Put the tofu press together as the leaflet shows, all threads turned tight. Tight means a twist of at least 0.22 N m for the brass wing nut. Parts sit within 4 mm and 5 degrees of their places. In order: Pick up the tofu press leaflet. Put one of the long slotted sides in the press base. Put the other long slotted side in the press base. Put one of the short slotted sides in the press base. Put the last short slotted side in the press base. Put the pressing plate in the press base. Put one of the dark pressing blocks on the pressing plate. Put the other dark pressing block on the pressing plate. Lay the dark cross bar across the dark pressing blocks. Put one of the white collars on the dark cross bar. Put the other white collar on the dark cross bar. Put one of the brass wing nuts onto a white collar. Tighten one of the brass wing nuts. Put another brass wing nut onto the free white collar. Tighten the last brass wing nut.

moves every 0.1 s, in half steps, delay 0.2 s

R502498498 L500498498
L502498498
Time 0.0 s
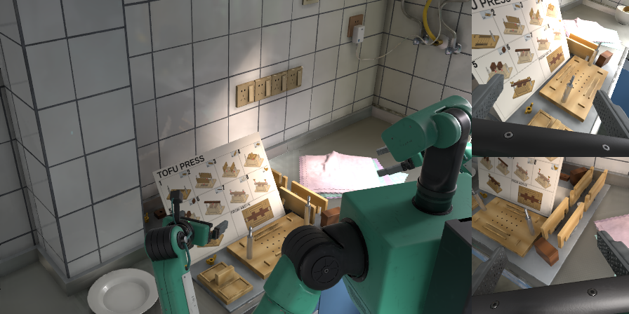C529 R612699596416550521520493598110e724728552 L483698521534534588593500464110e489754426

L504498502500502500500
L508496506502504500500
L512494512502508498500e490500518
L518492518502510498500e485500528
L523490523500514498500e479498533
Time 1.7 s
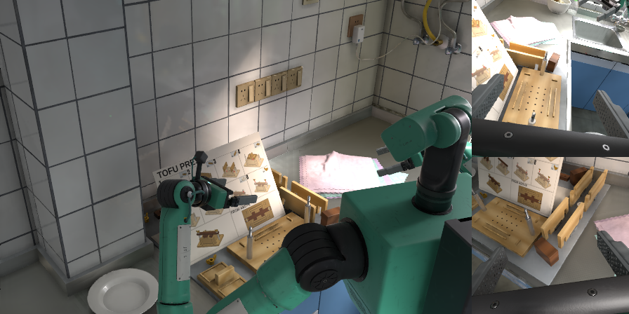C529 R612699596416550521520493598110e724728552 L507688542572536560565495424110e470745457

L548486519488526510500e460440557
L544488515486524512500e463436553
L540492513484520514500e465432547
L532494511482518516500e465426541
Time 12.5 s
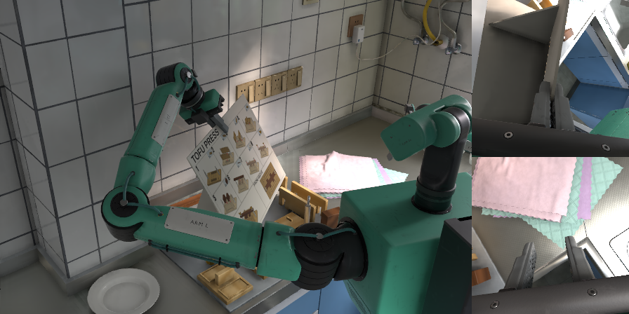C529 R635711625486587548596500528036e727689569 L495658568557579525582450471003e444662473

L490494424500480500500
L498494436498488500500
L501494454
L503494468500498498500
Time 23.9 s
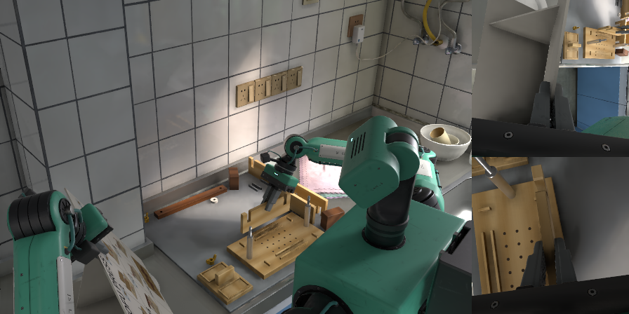C529 R526736582460585467436500577011e640695588 L440657439519579559576450542003e452668335

hold
hold
hold
hold
R502504498
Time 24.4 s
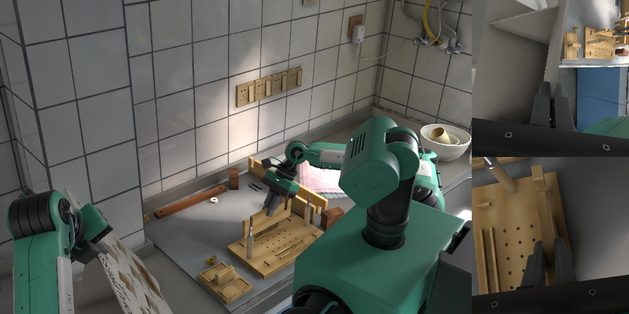C529 R527739581460585467436500577011e641695588 L440657439519579559576450542003e452668335

R502508496
R502512496500498500500
R502512498
R502512498
R504508498
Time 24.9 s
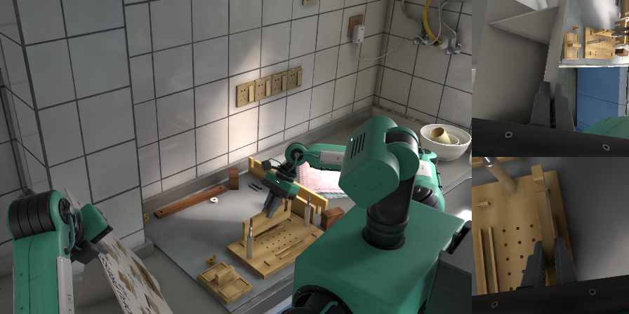C529 R527740581460585467435500576011e641696588 L440657439519579559576450542003e452668335

R502504500
R500502500
R500506500
R502510498
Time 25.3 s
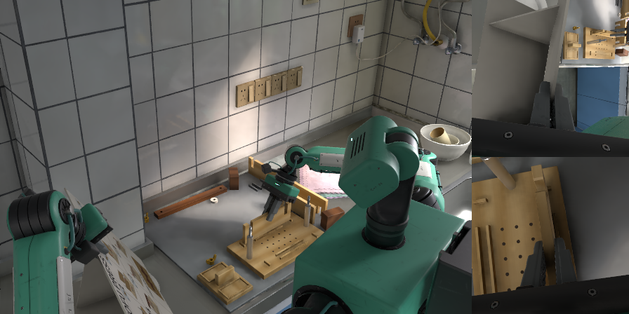C529 R527743581461586466435500576011e641697588 L440657439519579559576450542003e452668335

hold
hold
R502502498500500500515
hold
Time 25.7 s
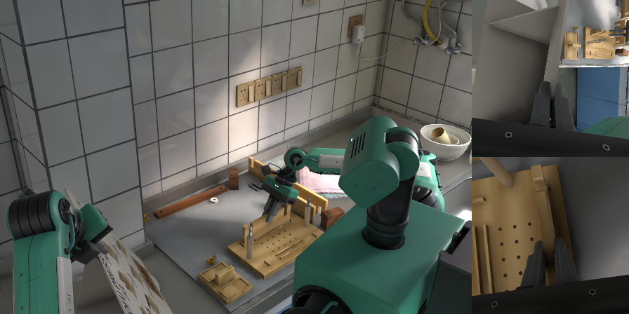C529 R527744581460585466435500576011e641697587 L440657439519579559576450542003e452668335

hold
hold
R502500500
hold
R504494500
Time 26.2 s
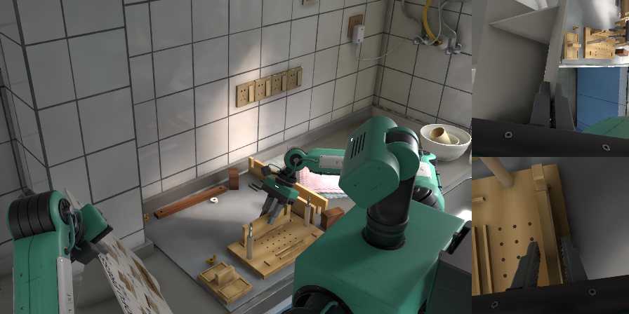C529 R527745581460585466435500576026e641697587 L440657440519579559576450542003e452668335

R510482504
R518466514
R525448533500506500500
R529440551500514500500
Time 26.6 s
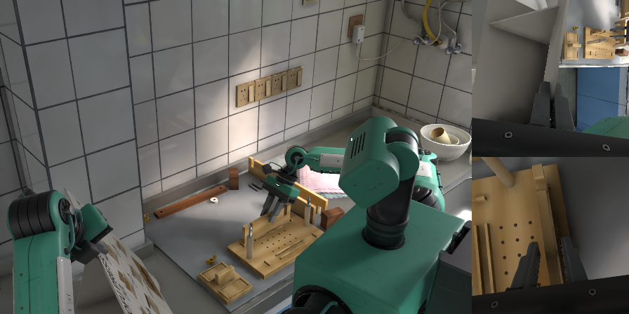C529 R528743582460585466435500576026e642697587 L440657439519579559576450542003e452668335

R522448559500526500500
R514464558500534500500e518476496
R507474556500536502500
R507480556500538502500
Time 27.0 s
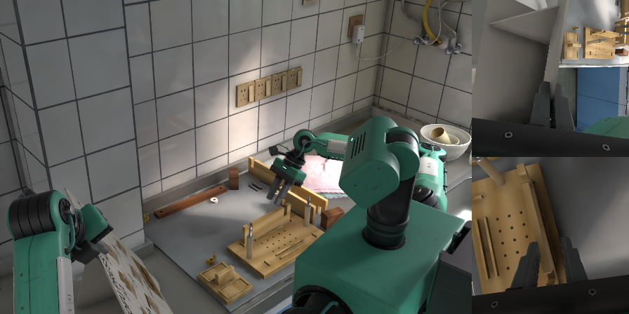C529 R532732592457586472446500584026e646692586 L440657439519579559576450542003e452668335

R507484556500538500500
R505488556500538500500
R503492556500538500500
R504496558500538500503
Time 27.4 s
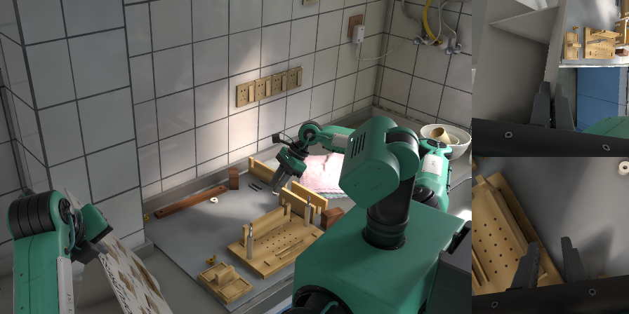C529 R533729603451585483467500594026e649688586 L440657439519579559576450542003e452668335

R504498558500538500500
R504502558500538500500
R503504556500538502500
R503506556502538502503
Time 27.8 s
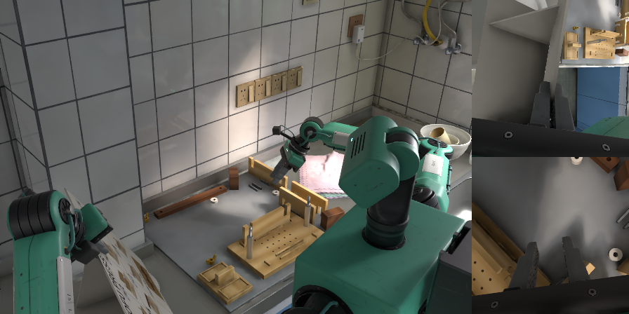C529 R534728615448586497494500600029e650688586 L440657440519579559576450542003e452668335

R504506558502538500500
R504506558500538500500
R504504558500538500500
R507506556500538500503
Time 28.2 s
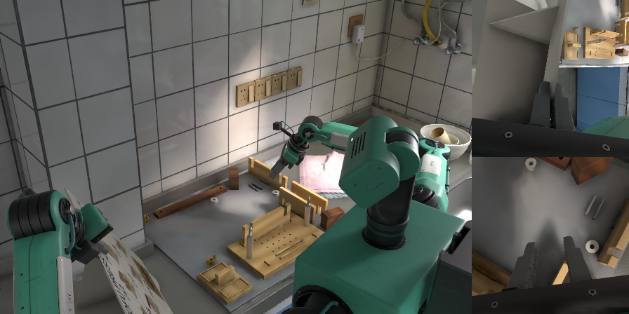C529 R534730629450585513525500597032e648689586 L440657440519579559576450542003e452668335

R507506556500538500500
R507506556500538500500
R507506556502538500500
R507508556502538500500
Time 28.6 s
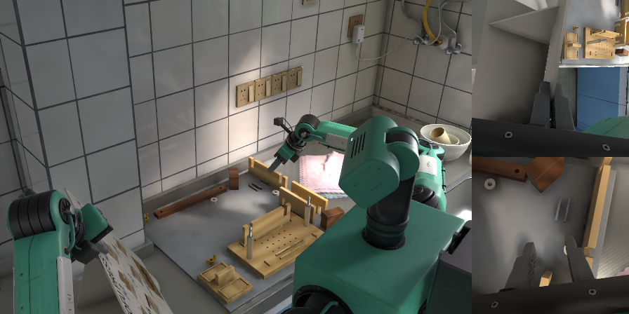C529 R535731641455585526550500586035e645690587 L440657440519579559576450542003e452668335

R508512562500536500500
R506518564500532500500
R505526552500522500500e466508509
R499528534502512500500
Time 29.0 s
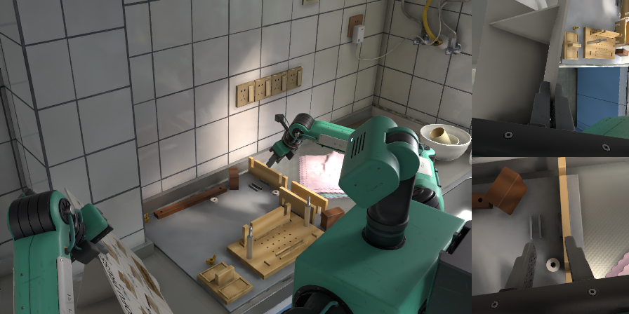C529 R536734654463586537571500570035e639692589 L440657439519579559576450542003e452668335

R500516516
hold
hold
hold
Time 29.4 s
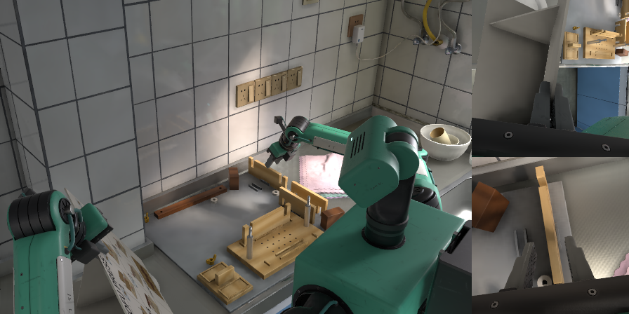C529 R536739660467585540577500564035e634694590 L440657440519579559576450542003e452668335

R496512506500498502500
R490528514
R485540520
R483542520
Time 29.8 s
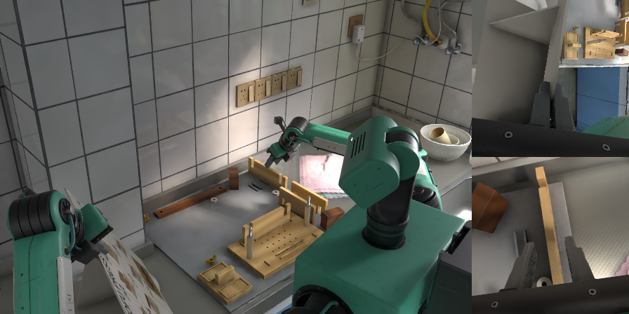C529 R535740661466585540576500565035e634694590 L440657439519579559576450542003e452668335

R488534516
R492522510
R498508504
hold
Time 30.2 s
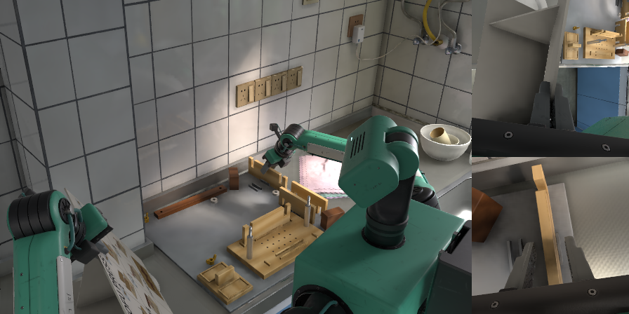C529 R532749665466585540576500565035e628698591 L440657440519579559576450542003e452668335

hold
R500498498500500500465
hold
hold
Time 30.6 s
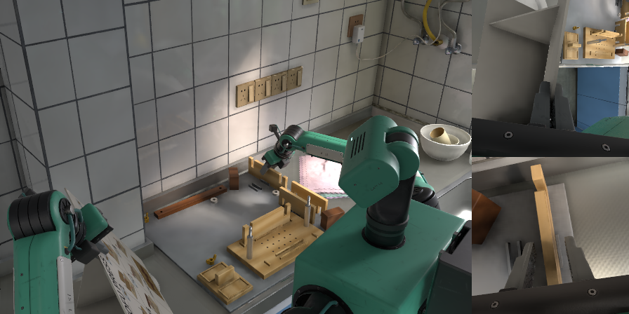C529 R532749666466585540576500565035e627699591 L440657439519579559576450542003e452668335

hold
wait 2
R502488498
R502474498
R502448496500498502500
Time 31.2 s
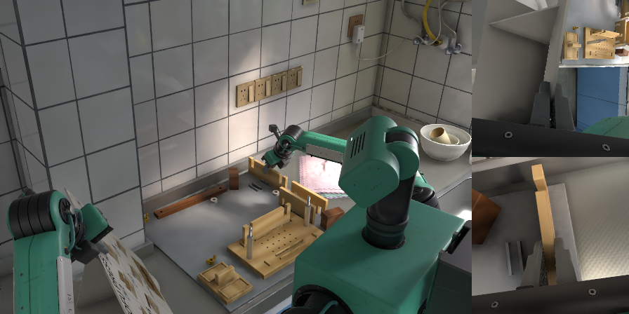C529 R532749666466585540576500565011e627699591 L440657440519579559576450542003e452668335

R502422488500494502500
R505406472500488500500
R505408448500478500500
R506420430500470500500
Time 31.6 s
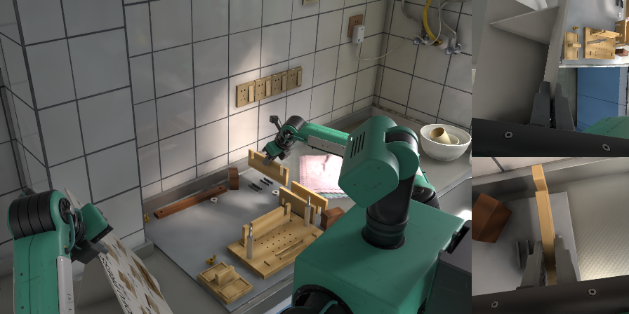C529 R532738664464585539574501567011e629696591 L440657440519579559576450542003e452668335

R508438418500464500500
R508452412500462500500
R508460408500462500500
R508462406500462500500
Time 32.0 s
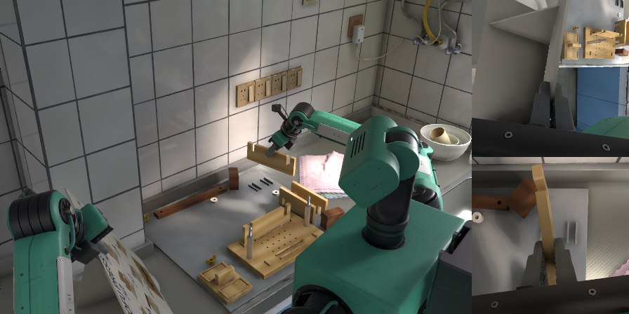C529 R533724652458585532561500580011e637690590 L440657439519579559576450542003e452668335

R511464404498462500500
R513464404498460500500
R515466404500460500500
R517472404500462500500
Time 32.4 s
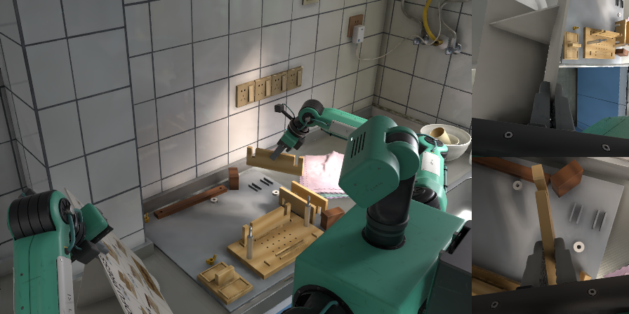C529 R535715630450585518534500594011e646687587 L440657440519579559576450542003e452668335

R515480402498462500500
R515488400498462500500
R515496398500462500500
R515500398500462500500
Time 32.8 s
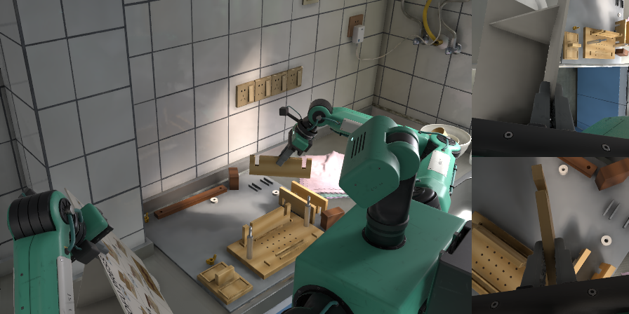C529 R537710611448585503507500600011e653683584 L440657439519579559576450542003e452668335

R515504398500462500500
R515510398498460500500
R515514400498460500500
R515522404498462500500
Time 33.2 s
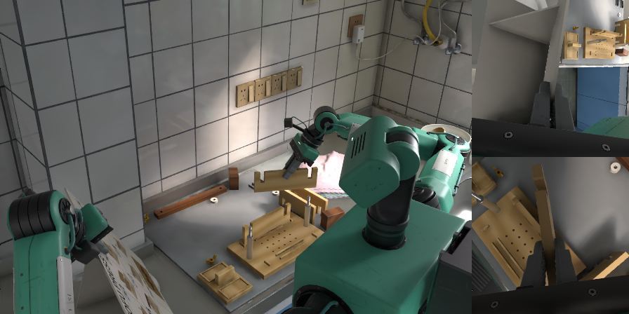C529 R540710590449585490480500598011e658681582 L440657439519579559576450542003e452668335

R514534406500462500500
R514548414500462500500
R512564426500464500500
R509578444498468500500
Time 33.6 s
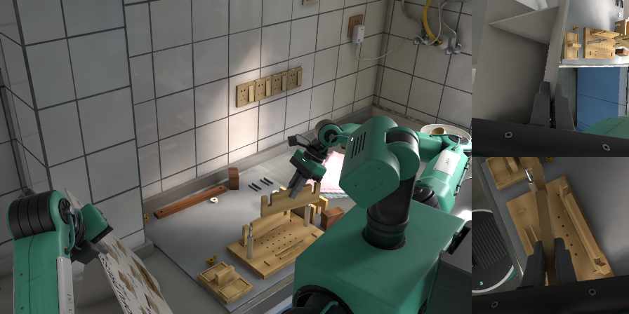C529 R543716570454585475454500589011e661681580 L440657439519579559576450542003e452668335

R507590464498476500500e492510506
R504582482500486500500e492512504
R504558492502494500500
R504534496
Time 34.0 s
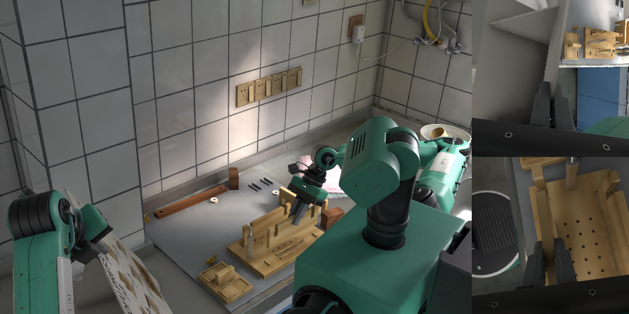C529 R545733560460585466437501577011e660683581 L440657440519579559576450542003e452668335

R502514500
R502502500
hold
hold
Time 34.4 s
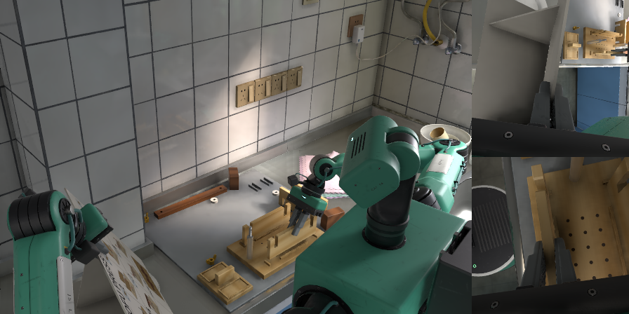C529 R545740559460585466435501576011e659685581 L440657439519579559576450542003e452668335

hold
R502500500500498502500
R504504502
R504506502
R504504500
R502506498
